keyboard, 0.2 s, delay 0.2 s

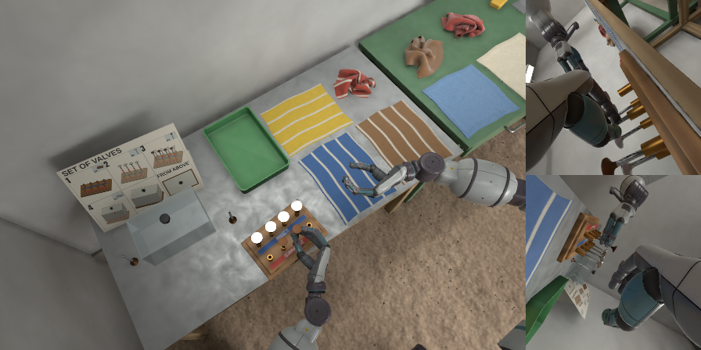R 234 1094 501, -90 1 44, -44 0 -90, 41, tips 21 27 153, 30 88 155, 6 89 154. L 49 1167 312, -63 -6 77, -77 2 -63, 3, tips 21 -45 153, 29 -68 154, 5 -69 154. Base. Camera 1268, -6 91 42, 100 6 0

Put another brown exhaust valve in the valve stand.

L> f1 x3 thumb -1 8 3 index 0 -4 2 middle 0 -2 1
